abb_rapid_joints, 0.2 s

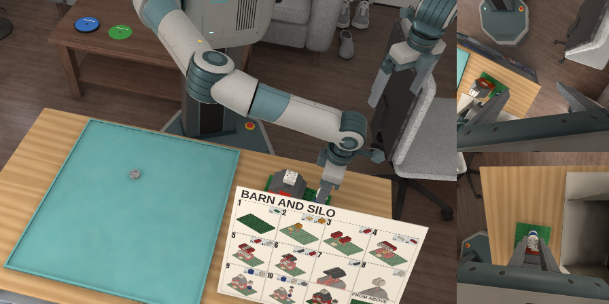R joints 96 -6 -103 56 -78 82 7, 688 116 94, 0 0 -100, 81 -59 0, 30. L joints 114 55 -93 106 108 -102 62, 549 330 288, 0 0 -100, -15 99 0, 128. Torso joints 615. Base. Camera 1213 -349 1064, -58 20 -79, 26 96 6
T_ROB_R: MoveAbsJ [95.6,-6.2,-102.7,55.9,-78.1,82.0,7.0], vmax, fine, tool0;
T_ROB_R: g_MoveTo 30.2;
T_ROB_L: MoveAbsJ [114.1,54.7,-93.3,106.2,107.8,-101.8,61.6], vmax, fine, tool0;
T_ROB_L: g_MoveTo 128.0;
Set_torso [615.4];
Set_base [0.0,0.0,0.0];

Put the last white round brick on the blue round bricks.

T_ROB_R: MoveAbsJ [95.0,-6.3,-102.9,55.7,-78.4,81.6,6.9], vmax, fine, tool0;
T_ROB_R: g_MoveTo 0.4;
